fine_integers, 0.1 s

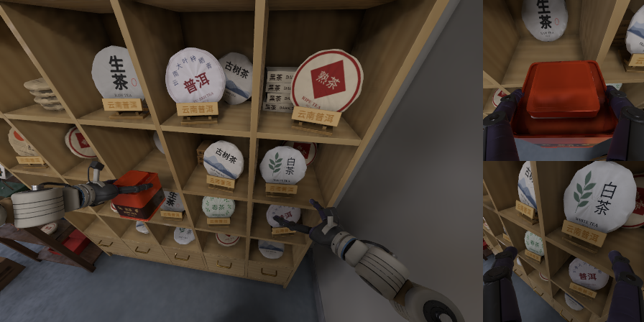R 416 -178 1185, 84 41 -34, 44 -90 0, 126, tips 0 -74 146, 0 74 147. L 495 389 1224, 82 -12 -57, -15 -99 -1, 113, tips 0 65 147, 0 -64 147. Base. Head 0 38. Camera 100 2 1636, 79 0 -62, 0 -100 0
41564,-17765,118503,-23200,-5340,-16230,12610,0,-7448,14608,0,7379,14667,49510,38870,122450,27186,-2086,14304,11318,0,6539,14700,0,-6439,14734,0,0,0,10,6616

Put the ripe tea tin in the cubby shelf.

41538,-17803,118510,-23199,-5336,-16231,12610,0,-7436,14613,0,7360,14675,50261,38697,123003,26994,-1980,14794,9784,0,3552,14935,0,-1630,14626,0,5,0,7,6618
